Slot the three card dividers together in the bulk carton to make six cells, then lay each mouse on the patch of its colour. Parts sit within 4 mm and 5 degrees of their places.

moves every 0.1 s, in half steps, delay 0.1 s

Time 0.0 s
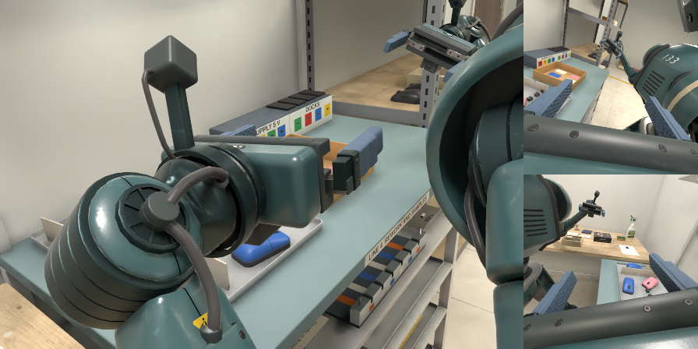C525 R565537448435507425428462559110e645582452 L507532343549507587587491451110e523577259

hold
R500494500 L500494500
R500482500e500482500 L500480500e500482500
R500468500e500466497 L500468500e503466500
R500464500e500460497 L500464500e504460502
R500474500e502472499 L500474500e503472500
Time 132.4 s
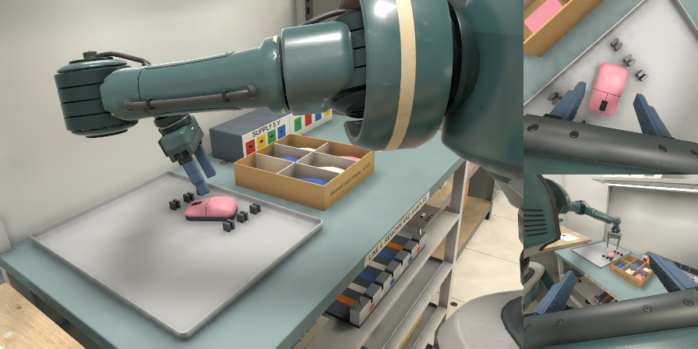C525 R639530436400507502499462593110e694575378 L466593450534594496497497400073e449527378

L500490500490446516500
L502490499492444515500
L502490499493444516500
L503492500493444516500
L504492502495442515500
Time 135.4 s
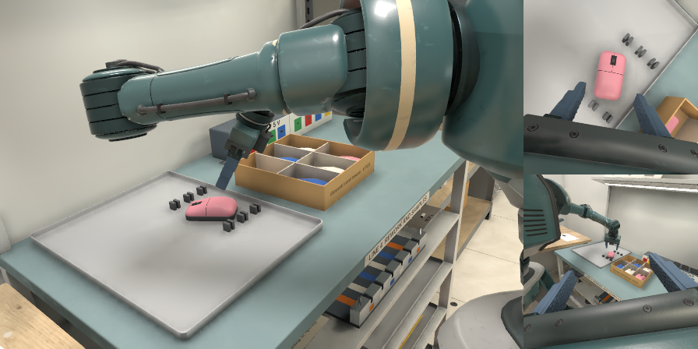C525 R639530436400507502499462593110e694575378 L475590449454588508517500599073e452532388

hold
L493516501
L483534502
L483550502
L490556503500500500496
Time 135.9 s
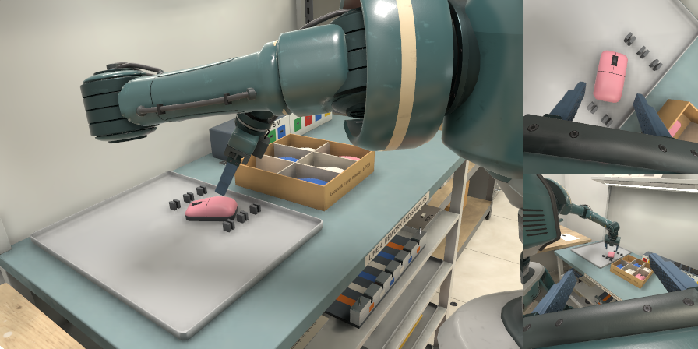C525 R639530436400507502499462593110e694575378 L473593449454588508516500599073e452533387

L497552503
L500542500
L500528500500500500496
L500518500
L500508500
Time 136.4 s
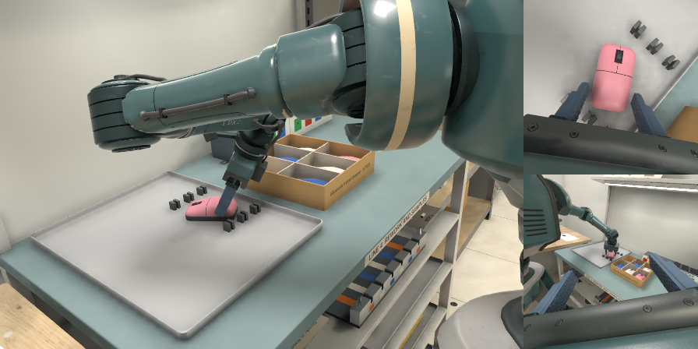C525 R639530436400507502499462593110e694575378 L472605449453588507516500599065e452536388

hold
hold
L500500500500500500496
hold
L500500500500500500496
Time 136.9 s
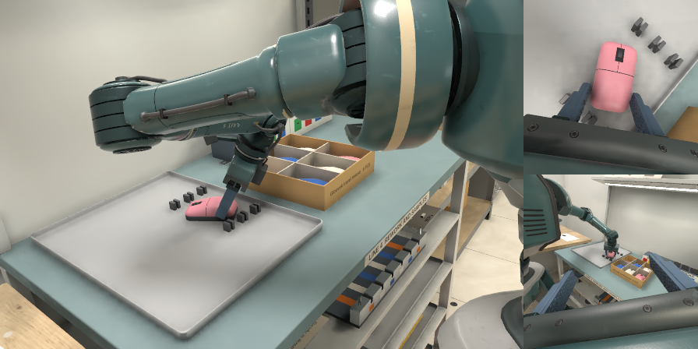C525 R639530436400507502499462593110e694575378 L472606449453588507516500599061e453537388

hold
L500500500500500500496
hold
L500500500500500500496
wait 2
L500490500
L500476500
L500448500
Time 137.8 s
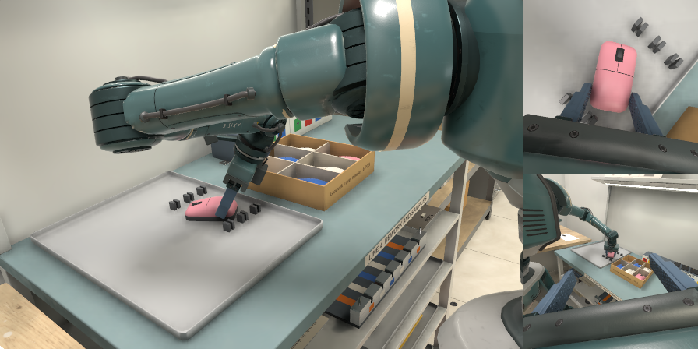C525 R639530436400507502499462593110e694575378 L472606449454588507516500599057e453536388

L501422502500502500500
L506406510499512496500
L515406521498522494500e493466498
L526418536497528490500e500476513
L535434547494530484500
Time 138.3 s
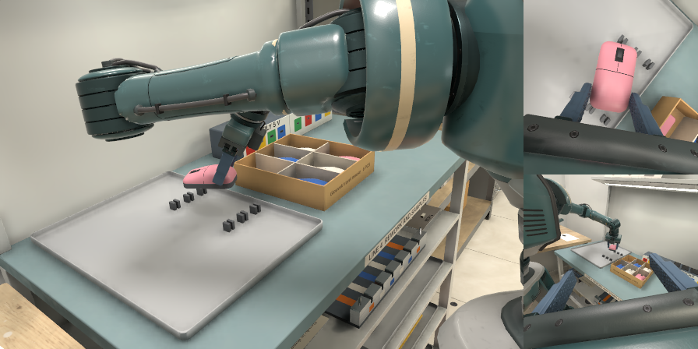C525 R639530436400507502499462593110e694575378 L473586452457590511524500597057e451530387

L542458556492528478500
L545476559489526475500
L544488557488522474500
L541496554487520472500
L539500548485520473500
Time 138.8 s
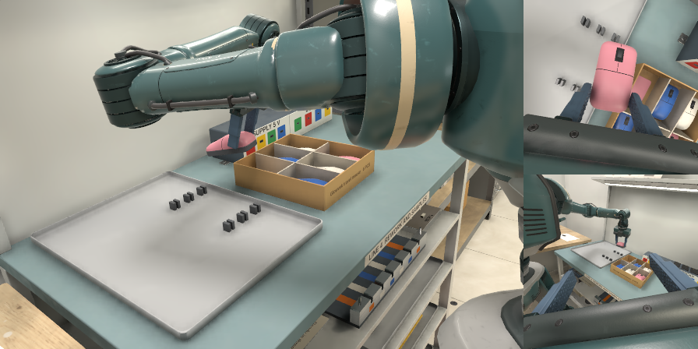C525 R639530436400507502499462593110e694574378 L484576465478597510547501588057e455530397

L539500546485520473500
L536500543482518473500
L535502541482514473500
L531506539486510480500
L527512535492508488500
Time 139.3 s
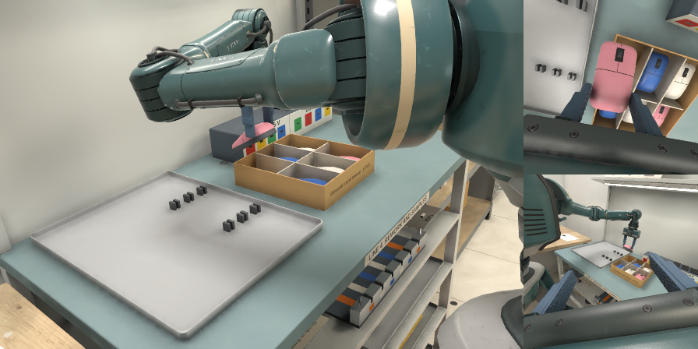C525 R639530436400507502499462593110e694574378 L495577478506600495561500579057e465533413

L517510520496504495500
L507504508
L500498500500500500500
hold
L500502500
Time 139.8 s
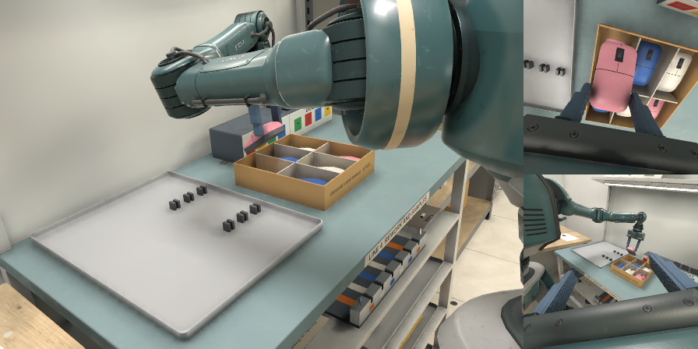C525 R639530436400507502499462593110e694574378 L498578482510599492563500577057e468533416

L499512498
L497524497502500499500
L496538495
L497548500
L498554501
